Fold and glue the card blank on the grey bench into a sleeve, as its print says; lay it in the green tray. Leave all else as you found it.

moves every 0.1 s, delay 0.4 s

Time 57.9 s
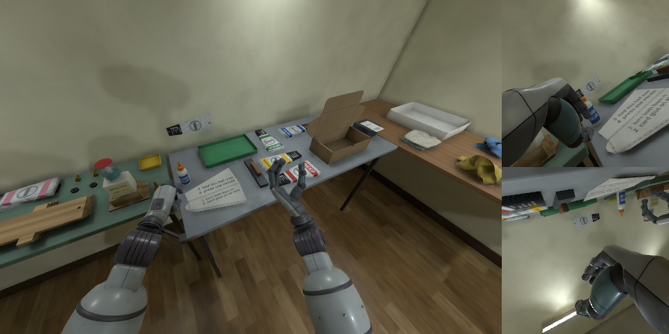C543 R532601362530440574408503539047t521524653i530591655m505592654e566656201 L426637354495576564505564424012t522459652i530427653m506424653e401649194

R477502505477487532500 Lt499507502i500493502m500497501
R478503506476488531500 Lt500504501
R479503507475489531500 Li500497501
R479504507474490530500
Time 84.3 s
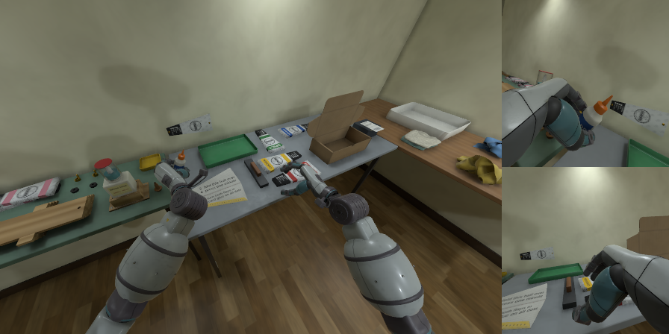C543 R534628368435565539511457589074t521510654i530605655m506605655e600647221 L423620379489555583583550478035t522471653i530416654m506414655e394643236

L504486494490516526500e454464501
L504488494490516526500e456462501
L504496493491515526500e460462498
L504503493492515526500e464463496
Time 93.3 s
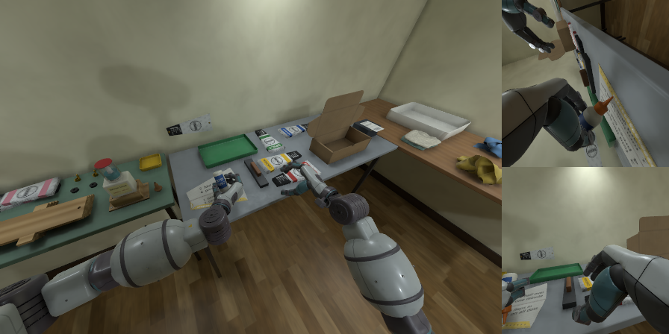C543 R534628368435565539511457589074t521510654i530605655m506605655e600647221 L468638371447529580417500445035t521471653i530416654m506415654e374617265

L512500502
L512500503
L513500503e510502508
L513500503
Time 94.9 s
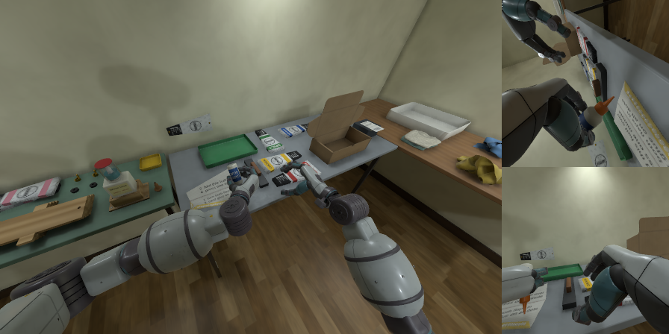C543 R534628368435564540511456589074t521510654i530605655m506605655e600647221 L483630374447529580416500445035t521471653i530416654m506415654e385620274

L487490501503496483500
L483487502504495479500
L480486503505493475500e492508478
L478483503506492472500e493509477
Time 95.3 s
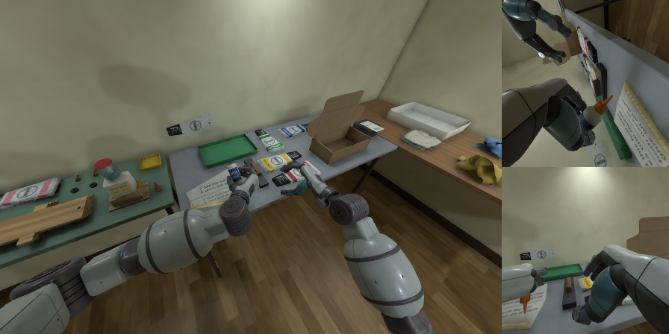C543 R534628368435564540511456589074t521510654i530605655m506605655e600647221 L482630374448530580417504444035t522471653i529415655m507414655e384621272

L477482503506492470500e495512475
L476484502506492470500e498515474
L476483503507490471500e504516475
R500500500 L476483503507488471500e510517478
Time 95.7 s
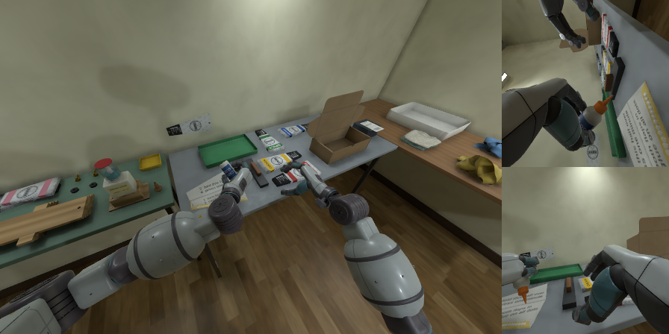C543 R535628368435564540511456589074t521510654i530605655m506605655e601647221 L475625375453543577428532438035t522471653i529415655m507414655e381624264

L476482503507487472500e516519481
L476484503507486472500e520521484
L476484503507485473500e524521487
L475485503507485473500e527520488
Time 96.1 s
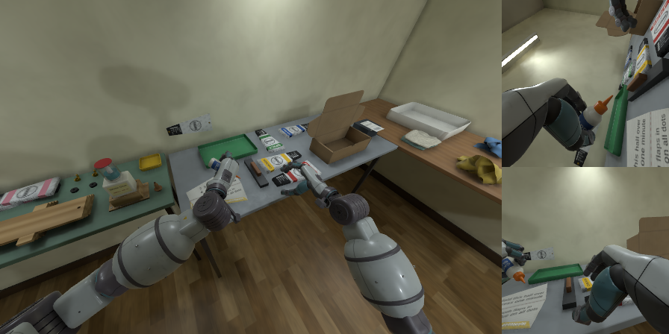C543 R535628368435564540511456589074t521510654i530605655m506605655e601647221 L466618376464555575458562434035t522471653i529416655m507414655e382630254

L475491502507485473500e529520487
L476498502508485473500e532521486
L476507502510484474500e534522483
L476513503510484474500e536521482
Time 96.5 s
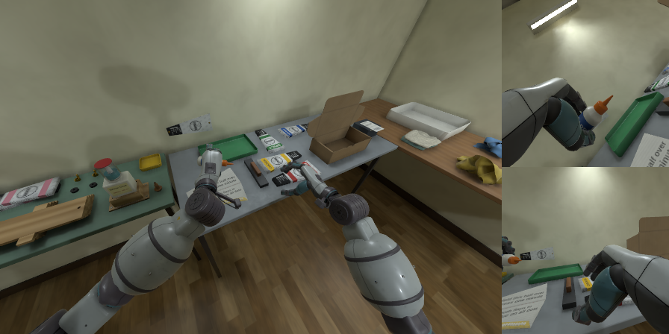C543 R535628368435564540511456589074t521510654i530605655m506605655e601647221 L457612378473562574499577436035t522471653i529416655m507414655e390638248

L476517503510484474500e538519483
L476517503511484474500e538517486
L476517502511485474500e537515487
L476517502511486474500e535512489
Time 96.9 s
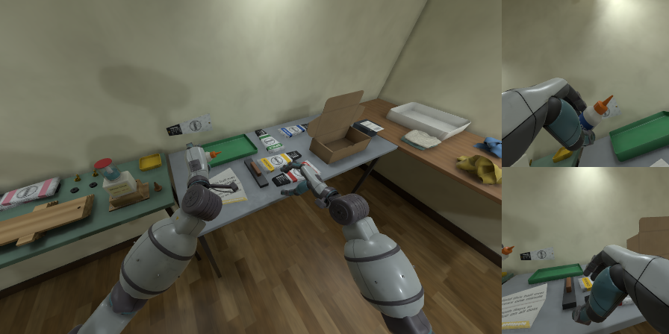C543 R535628368435564540511456589074t521510654i530605655m506605655e601647221 L447612379482562576542575449035t522471653i529416655m507414655e403646241

L477517502511487473500e529509492
L477518502512488473500e512503496
L478516503512489473500e504501498
L478516503512490474500e496499501
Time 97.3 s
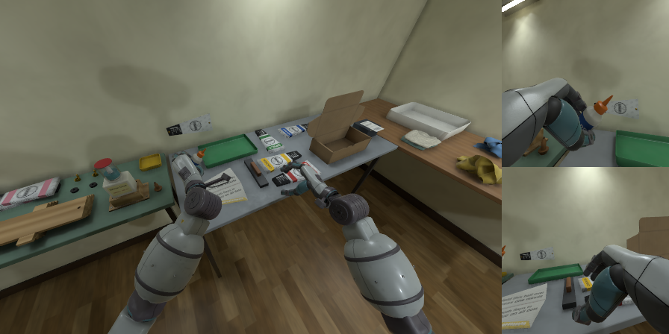C543 R535628368435564540511456589074t521510654i530605655m506605655e600647221 L437618380488557582577557471035t522471653i529416655m507414655e416652235

L481516503510492476500e501501499
L484517503508493480500e508503498
L490523505505495487500e506501498
L495529508503497493500e498500499
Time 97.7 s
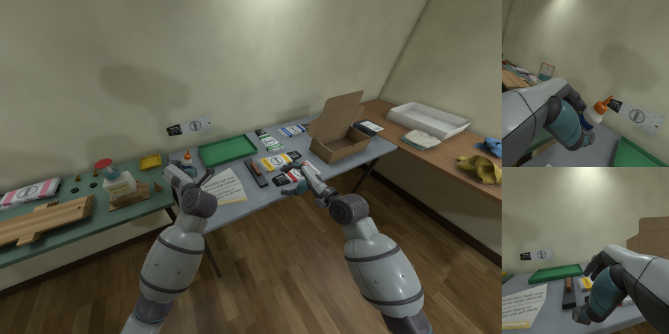C543 R535628368435564540511456589074t521510654i530605655m506605655e601647221 L428625382495546589596526492035t522471653i529416655m507414655e419653233

L497530509e497499500
L499528508
L501519505
L501512501
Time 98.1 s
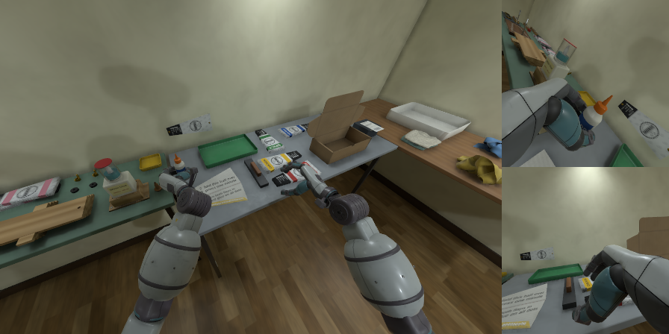C543 R534628368435564540511456589074t521510654i530605655m506605655e600647221 L422633384497538593600501502035t522471653i529416655m507414655e420653232

L500505500
hold
L500500500
hold
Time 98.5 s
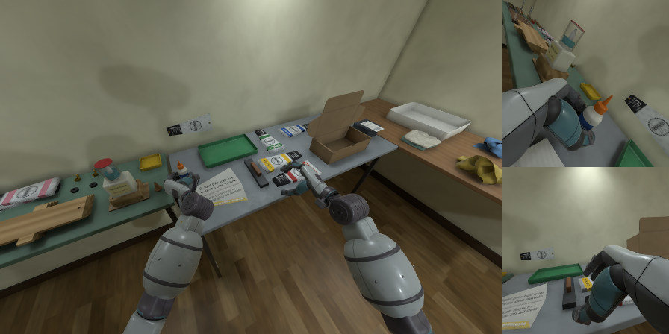C543 R535628368435565540511456589074t521510654i530605655m506605655e600647221 L422643387497537593600500503035t522471653i529416655m507414655e421654232

Lt500491499i500505499m500504499
Lt500497500i500502500m500501500
Lt500501500i500499500m500499500
hold
Li500499500m500499500
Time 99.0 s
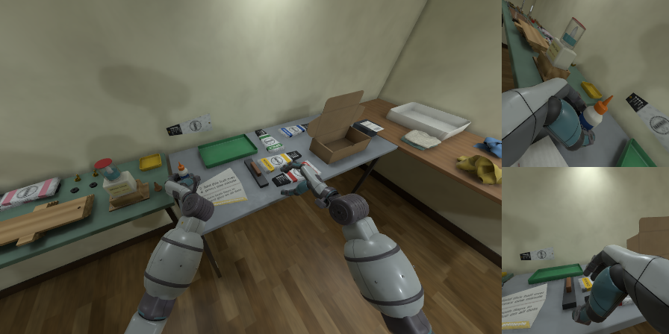C543 R535628368435564540511456589074t521510654i530605655m506605655e600647221 L422644387497537593600500503035t522471653i529416655m507414655e421654232

Lt500500499i500499500m500499500
Lt500502500i500497500m500497500
Lt500507500i500492500m500493500
Lt500509500i500490500m500491500
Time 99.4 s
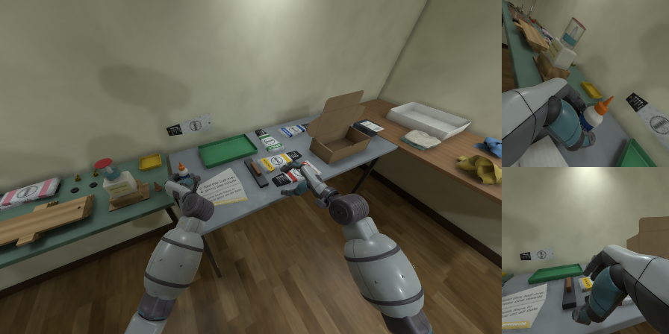C543 R535628368435564540511456589074t521510654i530605655m506605655e600647221 L422644387497537593600500503039t522473653i529414655m506413655e421654232

Lt500510500i500489500m500490500
Lt500506500
hold
hold
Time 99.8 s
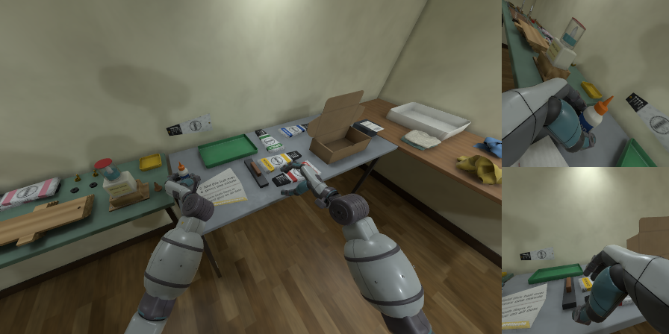C543 R535628368435564540511456589074t521510654i530605655m506605655e600647221 L422644387497537593600500503052t521479653i529406655m506406655e421654232

hold
L500499498m499500500
L500496486e495501489
L501493471e493502477
L502490461e493503468
L502486458500501499500t500498500i500502500m500502500e492502466
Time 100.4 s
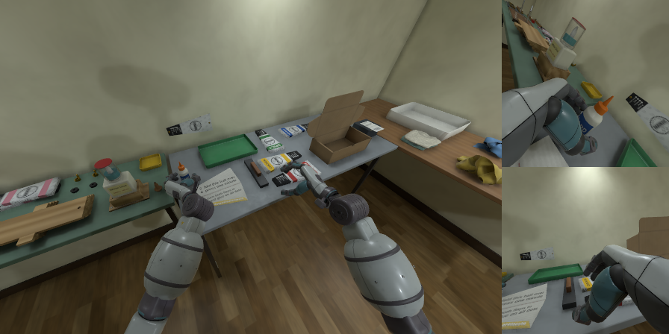C543 R535628368435564540511456589074t521510654i530605655m506605655e600647221 L422644387497537593600500503064t521485653i529400655m506400655e421654231

L501478458497503498500t500495500i500505500m500506500e486499468
R498500501 L500469461494506497500t500495500e480495474
R487499504 L505460469491511496500t500495500i501505500m500505500e475493489
R474498508 L512459481489514494500t500496500e475492507
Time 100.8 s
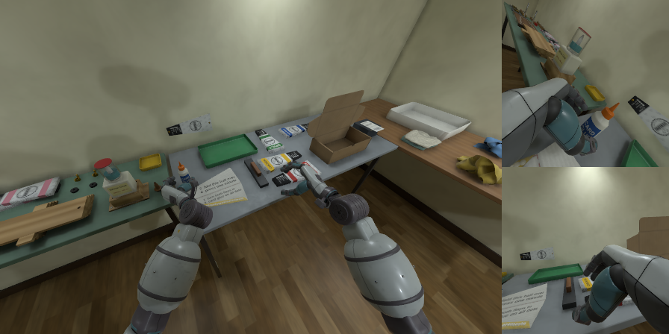C543 R535628368435564540511456589074t521510654i530605655m506605655e601647221 L422640375498537593600500503065t521485653i529400655m505400655e418655220

R461498512 L524471507488515494500t500498500e486494533
R453497515 L534486533488515494500t500494499i500505499m500503499e499495553
R448499516 L539497548489514494500t500499500i500501500m500500499e508495562
R447500517e456510524 L540500551490513494500e512492562
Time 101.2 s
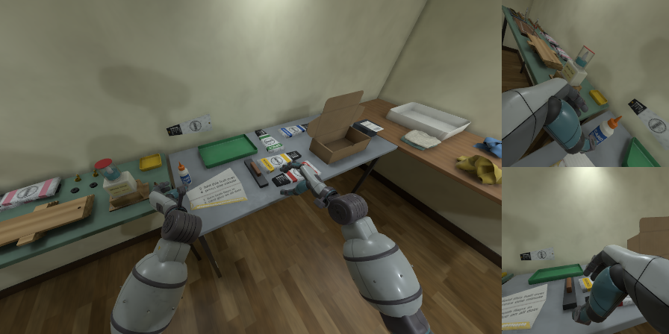C543 R531628369435564540511456589074t521510654i530605655m506605655e596649224 L424627360509545589600495492053t522480653i530405655m505406655e409652215

R450508515e468506520 L539501551490513495500
R455516513e481502515 L539500551490513495500
R467522509e494500509 L539502551491513495500
R478520506e497500504 L540505550491513494500e508479554
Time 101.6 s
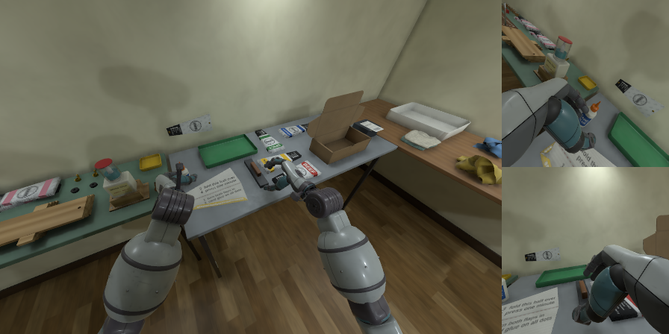C543 R512627375435564540511456589074t521510654i530605655m506605655e577654233 L438623372530557577595484475047t522476653i530408655m506408654e411650238

R490514503e498501500 L538515545491512495500e499478546
Re498501499 L533523539492510496500e503482536
L525528528494508496500e502488522
L519525519496506497500e492489514
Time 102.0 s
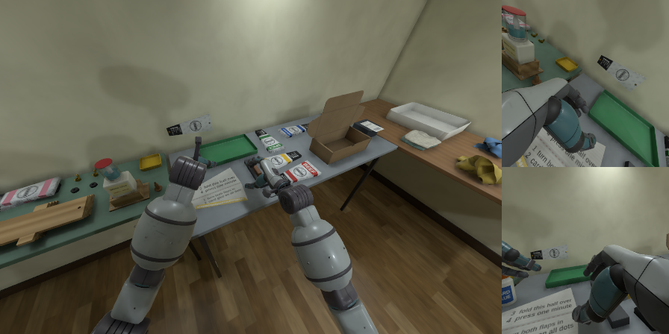C543 R496634380435565540511456589074t521510654i530605655m506605655e572655238 L455624391546564562588473462049t521477653i530408655m505407654e417644261

L509516509e488492508
Le493496503
hold
hold
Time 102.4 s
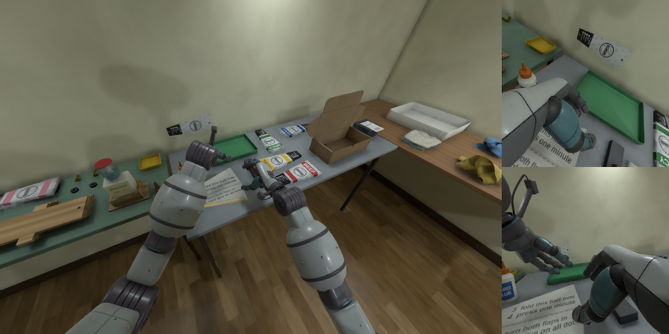C543 R494636381435564540511456589074t521510654i530605655m506605655e571655238 L468634404557567548581464454049t521477653i530408655m505407654e417637272

R500501500500501500500
hold
R499505499 L500506501
R499515499 L500516501500501500500
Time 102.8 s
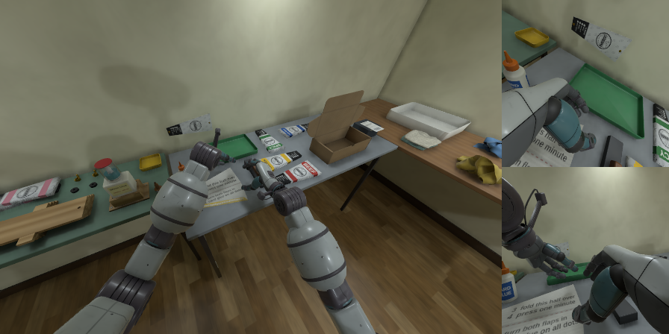C543 R494636381435564540511456589074t521510654i530605655m506605655e572655238 L470636406558567547580463453049t521477653i530408655m505407654e415636272

R499522498500500501500e508500494 L500524501
R499521499e511499495 L499525501500501500500
R501516499e508499496 L500521501
R501513499e504499496 L500516500
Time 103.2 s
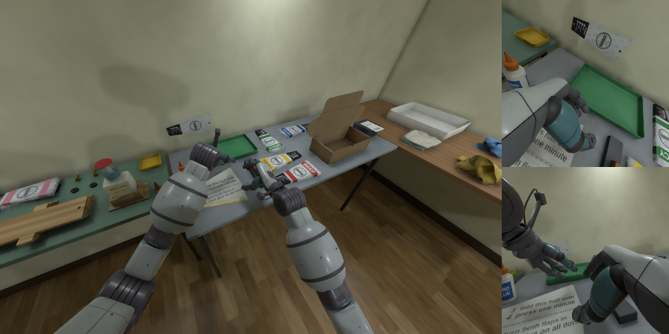C543 R494637381435564541512456589074t521510654i530605655m506605655e571655237 L470638406558567547580463453049t521477653i530408655m505407654e415637271

R502511498e503500496 L500510500
R501513499e502500496 L500507500499500500500m500499501
R501514500t495496499e501501496
R499512501500501499500t492493499e500501497 Lm498497502
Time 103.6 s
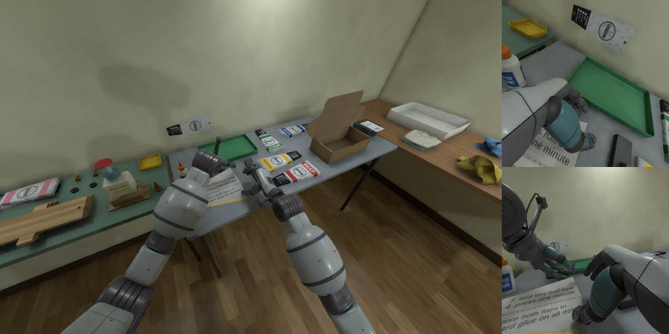C543 R494645380434564541512456589073t523512654i530605655m506605655e574655235 L470647406559567546580463452049t521477653i530408655m506407654e415639269

Rt490491499e498501497
Rt487488500
Rt486487500 Lm498496502
Rt485485500 L501506499
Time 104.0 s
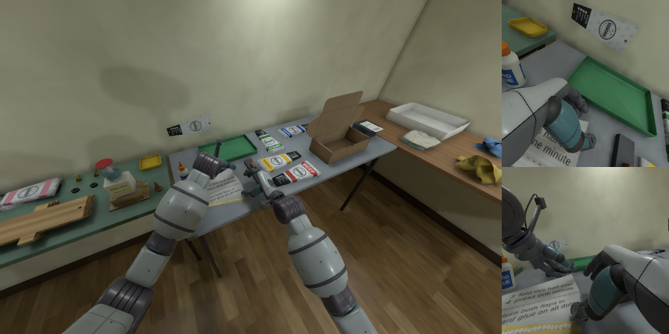C543 R495647380434563540512456589067t529518653i530605655m506605655e575655235 L469648407558567546580464452048t521477653i530408655m507409653e415639269

R499509502t483484499 L503505497m497495502
Rt482483498 L504505494
Rt481482498 L504505493m497496501
Rt480482497 L503503494
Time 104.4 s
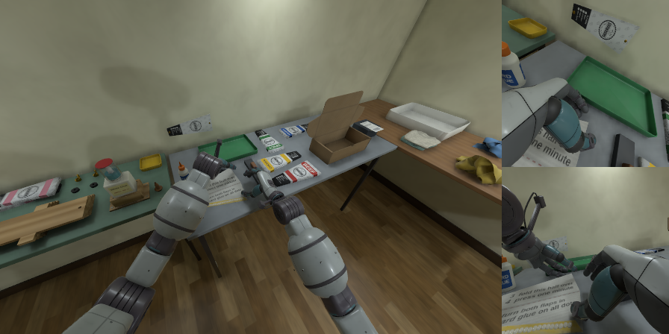C543 R495647380434563540513457589067t528518653i530605655m506605655e575655235 L469648407558567546580464452048t521477653i530408655m507409654e415639269

Rt479481497 L502499497
Rt479480497 L501494499
Rt478480497 L501488499e498497504
Rt477479496 L502483496m501501499e497497504
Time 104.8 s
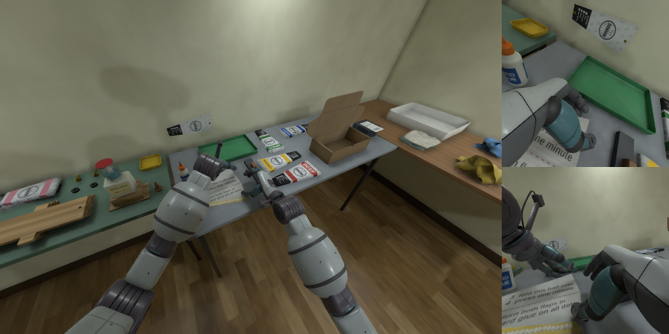C543 R495646380434563540513457589068t527516653i530605655m506605655e575655235 L471647404558567546580464451050t521477653i530408655m506406655e415640268

Rt476479495 L504481493m502503499e498497504
Rt476478495 L505479490
Rt476478495 L506476486
Rt476480494 L506478479m500502499
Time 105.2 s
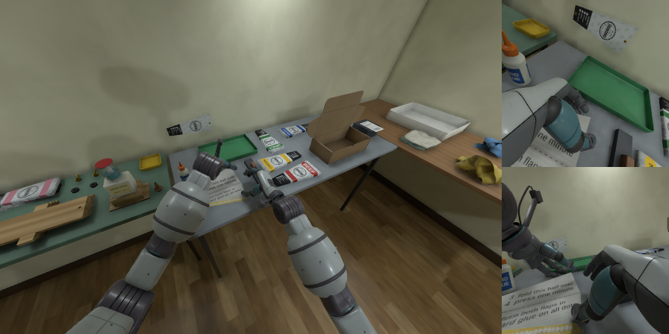C543 R494646380434563540514457589070t526515654i530605655m506605655e574655235 L471644403558567546580463452051t521477653i530408655m504404656e415639268

L506481473m500502499
Rt476481494 L504487469e493505487
Rt475481494 L501494466e490507482
Rt476482494 L497501466e488508476
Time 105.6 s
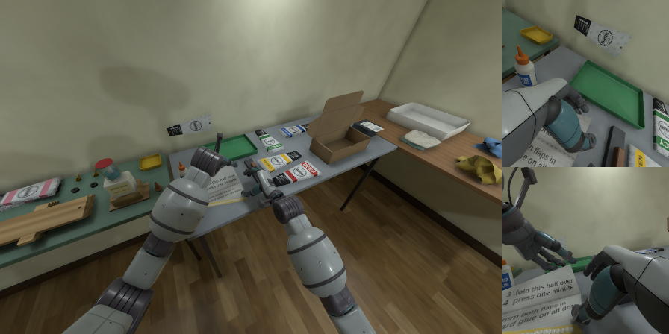C543 R494645380434563541514457589071t524513654i530605655m506605655e574655235 L473635397558567546580463452050t521477653i530408655m506406655e415639268

Rt476484494 L493506466e487509471
Rt476487494 L489509468e484508469
Rt476488495 L486514470e482507466
Rt477488496 L483517473m500500501e481506465
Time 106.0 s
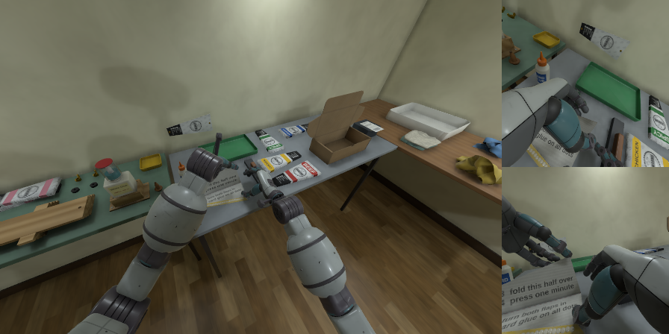C543 R494645380434563541514457589072t524513652i530605655m506605655e574655235 L474629384558567546580463452049t521477653i530408655m506408654e411642261

Rt478487496 L482519476m500499501e481504466
L483520481
L485518486
Rt480486497 L490514490
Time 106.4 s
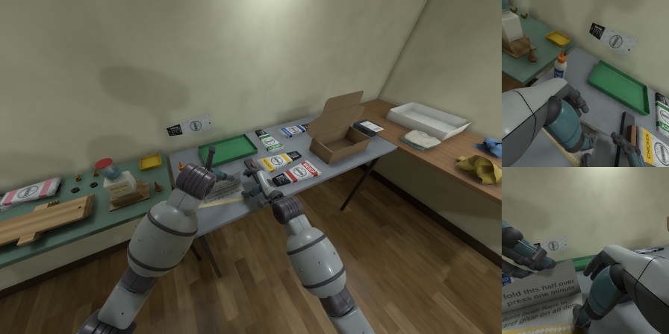C543 R494646380434563541514457589071t522513650i530605655m506605655e574655235 L469633370559567546580463452049t521477653i530408655m506408654e404645247

hold
Rt481486497
Lm500500499
hold
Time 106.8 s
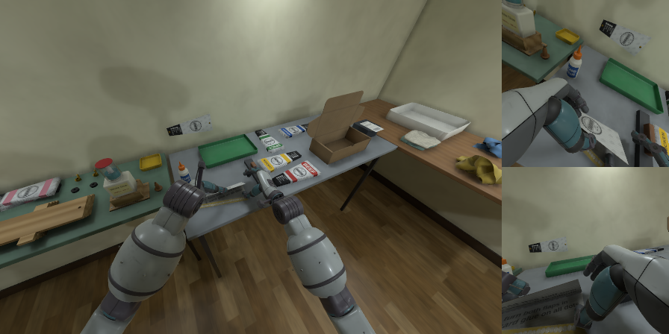C543 R494646380434563540514457589070t521514650i530605655m506605655e574655235 L462640362559567546580463452049t521477653i530408655m506407655e399646236

hold
hold
L500502503
hold
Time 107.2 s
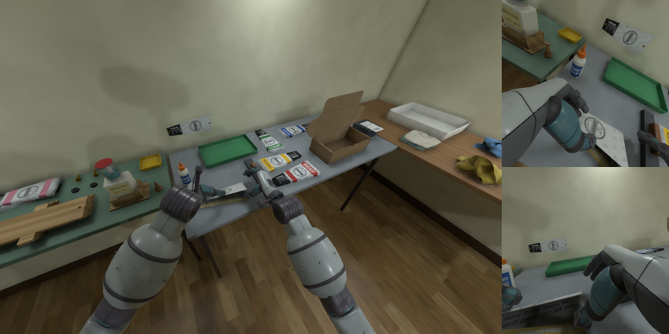C543 R494646380434563540514457589071t522514650i530605655m506605655e574655235 L462641361559567545580463452049t521477653i530408655m506407654e398646236

hold
Rt482486498 Lm500499501
hold
hold
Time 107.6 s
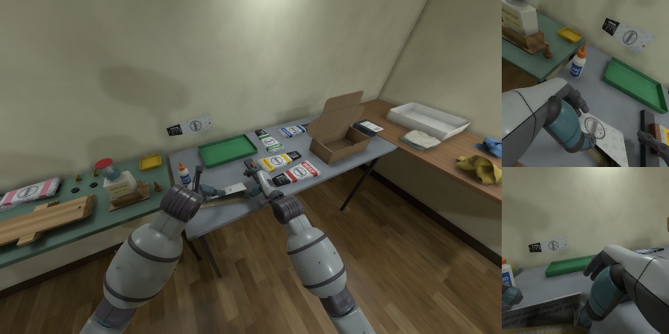C543 R494646380434563540514457589071t522514650i530605655m506605655e574655235 L461641362559567545580463452049t521477653i530408655m506407654e398646236

R498509503
R495505504
R492502505
R491501506
R492499505t488490498 Lm500501500
R495498504t493492498e502499506
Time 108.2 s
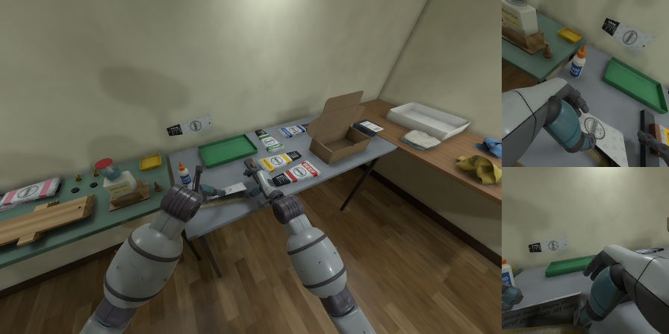C543 R494645380434563540514457589072t520512650i530605655m506605655e573655236 L461641362559567545580463452050t521477653i530408655m506406655e398646236

R502497502t497493499
R511495501t501493500 Lm500500499
R520495500t503493501
R527496500t508498503i500506500m500506500
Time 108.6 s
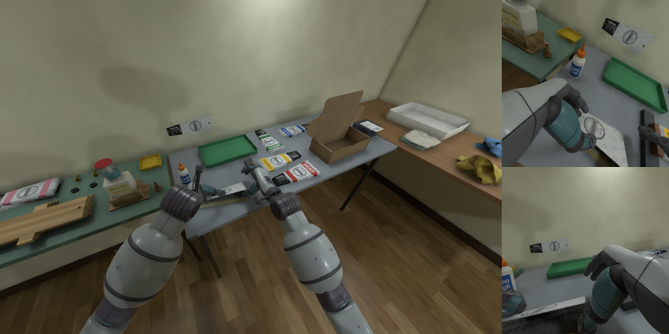C543 R491643381435564540513457590078t511506649i530605655m506605655e571655238 L461641362559567545580463452050t521477653i530408655m506406655e398646236

R527497497501499497500t510502504i500509500m500510500
R523496491500497494500t509502503i500511500m500512500 L501502500
R518493480500495488500t505496502i500511500m500511500 L501505498m500500501
R514490470501494483500t502492501i500511500m500511500 L502508496
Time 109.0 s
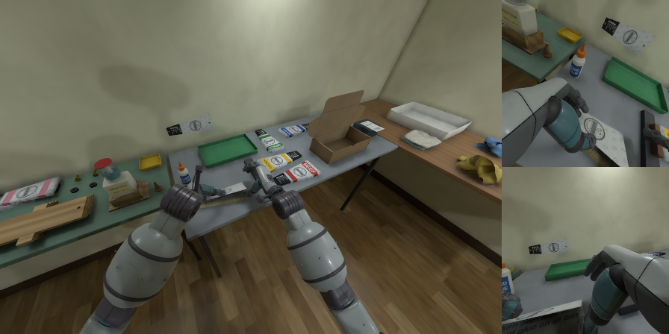C543 R497641381435564541513456589087t511497649i530605655m506605655e579653238 L462641362559567545579463452049t521477653i530408655m506407654e398646236

R511488463501492478500t501490499i500510499m500511499 L502511495
R507489461501491476500t501492499i500507499m500509500 L502512495
R494498466500491477500i500504499m500505500 L501512497
R478510471500492479500 L501511499e498500493
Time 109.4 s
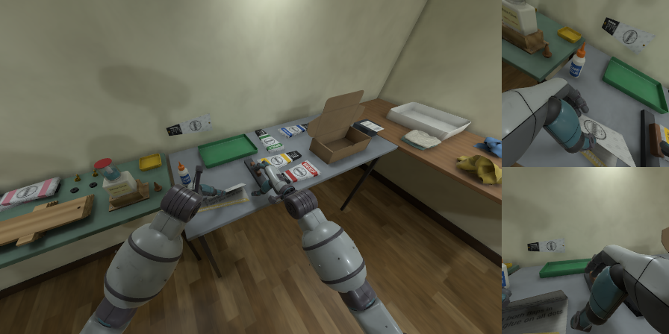C543 R506639376441571538503455589103t521496653i530620655m506620655e593649237 L462642361559567545579463452049t521477653i530408655m506407654e398646234

R466517476500493481500 L500511500e498499495
R462519479500494482500 L500512500m499498500e499500495
R467517483500494485500
R475514487500495488500 Lm498494502
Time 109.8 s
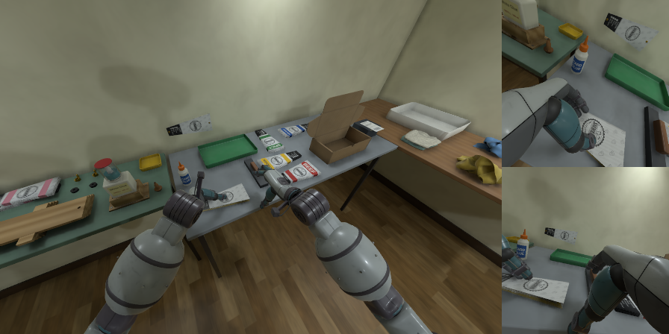C543 R506637361463586534479457588119t522486652i530629654m506630655e602645239 L462646360559567545580463452049t521477653i530408655m506408655e398647231

R486508492500497493500 Lm497493503
R494503497 Lm497492503
L502509499m497491503
Lm496490504
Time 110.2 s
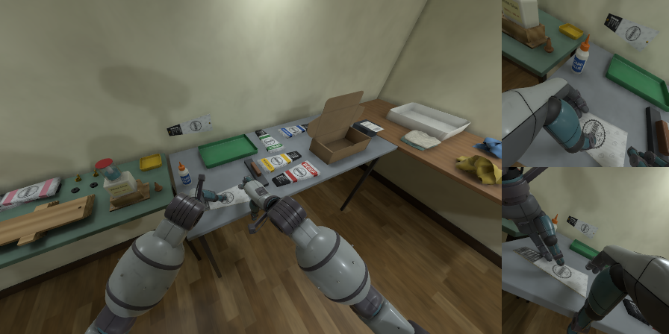C543 R494645353482593532462463585119t522486652i530628654m506630655e594648244 L462648360558567546580464452047t521477653i530408655m508412652e398647231

Lm496490504
Lm495489504
R500501502 Lm495488504
hold
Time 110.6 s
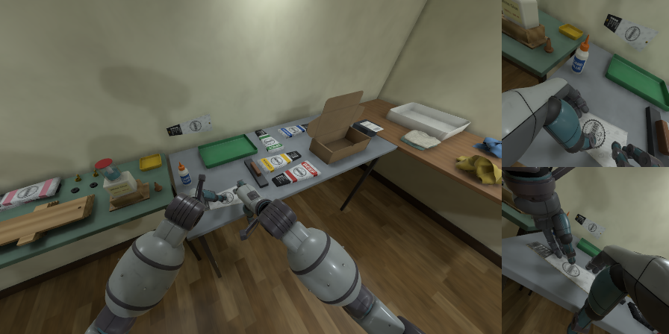C543 R491646352485594532459465584119t522486652i530628654m506630655e593648245 L462647360558567547580465451047t521477653i530408655m507411653e398647231

Lm495487504
Lm495487503
Lm495486503
L501511500
R500507503501500501500 Lm495485503
R501518506505500503500
R502527507508500504500 Lm495484503
R503526506508500504500
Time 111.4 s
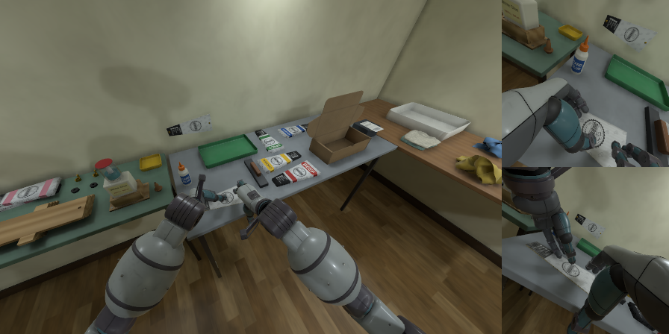C543 R491646352485594532459465584119t522486652i530628654m506630655e593648245 L462647360558567547580465451048t521477653i530408655m506410654e398647231

R502522505506500503500e505501483 Lm495483503
R501518504e503501491
R500516502 Lm495483503
R499514501
